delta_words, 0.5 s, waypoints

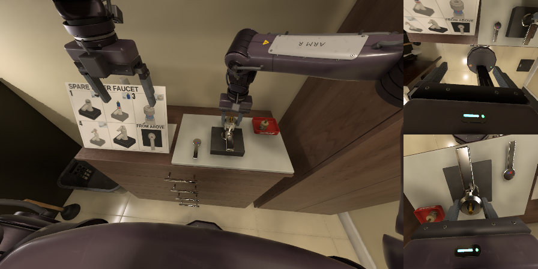R 120 404 394, 0 100 0, -99 0 15, 51. L -181 204 278, 0 100 0, 99 0 -13, 110. Base. Camera 560, 0 78 63, 100 0 0

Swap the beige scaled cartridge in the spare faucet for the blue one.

R down 1 ccw 12 open 11 L right 0 B500500500
